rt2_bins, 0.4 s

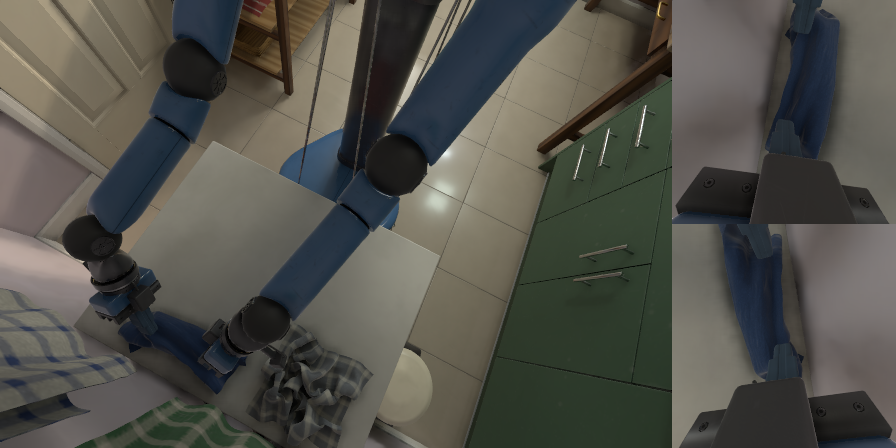R 764 -143 842, 51 37 -78, 84 0 55, 0. L 763 -4 841, 57 -37 -73, -79 -1 -61, 0. Base. Camera 605 140 1521, -30 -6 -95, -45 89 8

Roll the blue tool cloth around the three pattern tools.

0 133 123 121 93 104 102 255 132 113 121 157 95 154 255 128 128 128
